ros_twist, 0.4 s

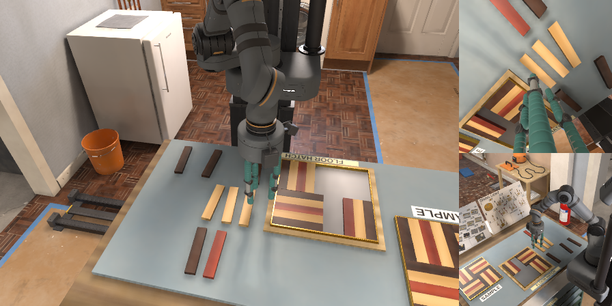R 497 58 69, 0 0 -100, -7 -100 0, 47. Base. Camera 1062 117 667, -75 -17 -64, -19 98 -4

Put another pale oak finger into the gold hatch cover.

twist: {linear: {x: 0.011, y: -0.241, z: -0.008}, angular: {x: 0.00, y: -0.02, z: -0.04}}
gripper: {position: 0.047}
cmd_vel: {linear: {x: 0.000, y: 0.000}, angular: {z: 0.000}}
